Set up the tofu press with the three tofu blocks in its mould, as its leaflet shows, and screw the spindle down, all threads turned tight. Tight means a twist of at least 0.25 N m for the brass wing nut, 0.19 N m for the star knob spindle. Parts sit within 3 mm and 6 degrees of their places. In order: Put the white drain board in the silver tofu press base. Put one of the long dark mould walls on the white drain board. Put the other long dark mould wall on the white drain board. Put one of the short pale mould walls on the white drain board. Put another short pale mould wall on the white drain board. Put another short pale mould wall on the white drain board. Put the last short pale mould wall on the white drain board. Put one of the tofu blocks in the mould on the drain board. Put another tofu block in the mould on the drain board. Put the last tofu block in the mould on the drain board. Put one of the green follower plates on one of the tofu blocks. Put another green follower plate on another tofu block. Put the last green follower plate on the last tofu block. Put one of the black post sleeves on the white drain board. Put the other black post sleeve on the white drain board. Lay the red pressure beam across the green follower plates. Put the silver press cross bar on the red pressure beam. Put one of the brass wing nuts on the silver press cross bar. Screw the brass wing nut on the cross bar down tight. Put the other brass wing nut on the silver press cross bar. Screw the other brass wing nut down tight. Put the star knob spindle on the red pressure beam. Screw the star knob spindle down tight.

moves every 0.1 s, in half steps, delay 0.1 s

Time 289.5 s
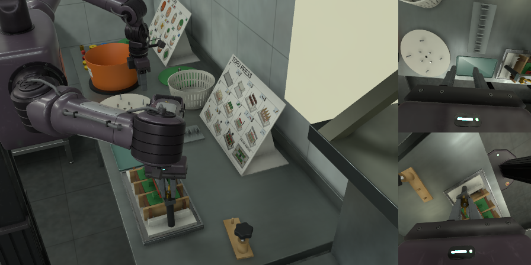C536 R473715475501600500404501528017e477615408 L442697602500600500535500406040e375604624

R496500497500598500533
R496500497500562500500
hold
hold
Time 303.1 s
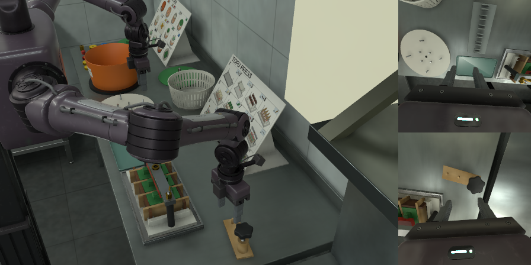C536 R518717457500600500567500426062e476612408 L442696602500600500535500406040e376603623

R535518485500426500500e512512523
R527520487499444498500e510516515
R514520492499466498500
R505516497502484499500
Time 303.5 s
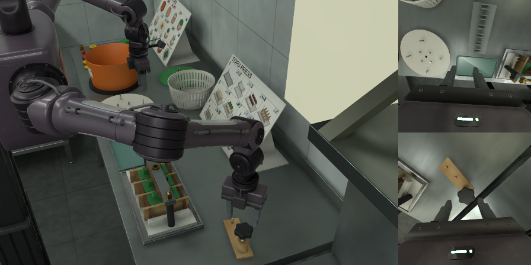C536 R526721455500600499595500468062e478614411 L442696602500600500535500406040e376603623

R497512499
R497502499
hold
hold
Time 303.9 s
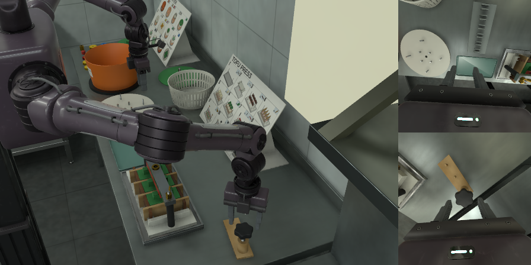C536 R526724454500600500596500471062e478615411 L442697602500600500535500406040e376603623

hold
R497506499
R496514497
R496520497500502500500
R497526499
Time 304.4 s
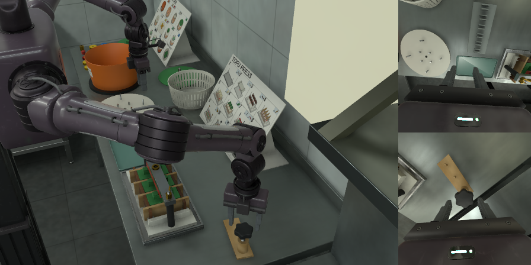C536 R526726454500600500596500471062e479617412 L442697602500600500535500406040e376603623

R496528500
R497526499
R497520499
R497514499
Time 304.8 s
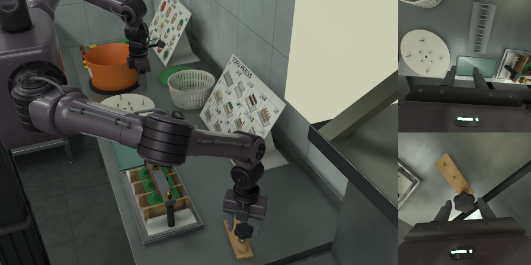C536 R526732454500600500596500470062e480620413 L442697602500600500535500406040e376603623

R497506499
hold
hold
R499498498500500500474
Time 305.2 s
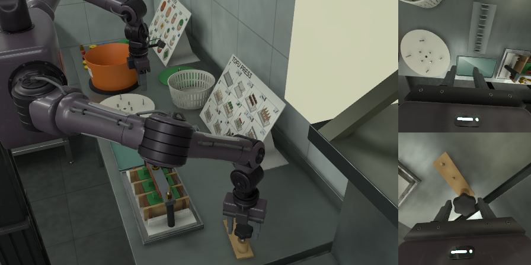C536 R525733454500600500596500471062e480620414 L442697602500600500535500406040e376603623

hold
hold
hold
hold
